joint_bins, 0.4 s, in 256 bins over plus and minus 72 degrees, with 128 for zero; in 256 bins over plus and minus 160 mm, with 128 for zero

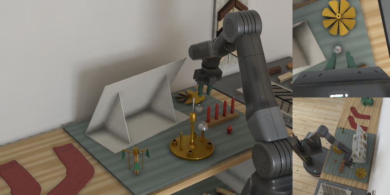R joints 44 44 70 0 52 -2, 470 -479 921, 18 -16 -97, -67 -74 0, 30. Torso joints 411. Camera -128 1289 1806, 40 -80 -44, -90 -44 -1

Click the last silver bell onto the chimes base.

125 129 138 124 108 137 69 128
